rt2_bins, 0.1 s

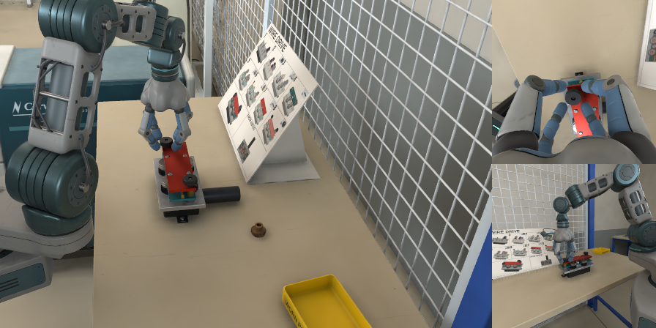R 493 108 113, 0 0 -100, 26 -97 0, 44, tips 0 -32 158, 31 0 157, 0 32 157, -32 0 157. Base. Camera 24 -908 773, 48 69 -54, 84 -54 6

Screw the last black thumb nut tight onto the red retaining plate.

0 128 128 128 128 128 169 185 128 128 128 128 128 128 128 128 128 128 128 128 128 128 128
